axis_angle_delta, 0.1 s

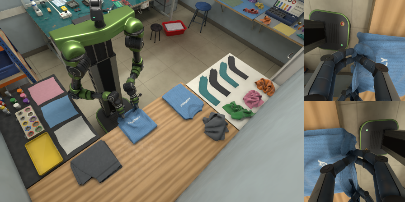R 308 -100 838, 0 0 -100, -100 -3 0, 0, tips 0 -6 142, 12 8 144, -12 7 144. L 300 52 838, 1 0 -100, 100 3 1, 0, tips 0 6 142, 12 -9 145, -12 -7 144. Base. Camera 946 -387 2160, -38 38 -84, 63 77 7

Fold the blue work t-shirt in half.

right position: -0.8 -0.1 -1.1; thumb: 0.0 1.5 -0.8; index: 0.0 -1.2 -0.6; middle: 0.0 -1.3 -0.6
left position: -0.8 -0.1 -1.0; thumb: 0.0 -1.5 -0.8; index: 0.0 1.4 -0.7; middle: 0.0 1.2 -0.6
base: 0.0 0.0 0.0
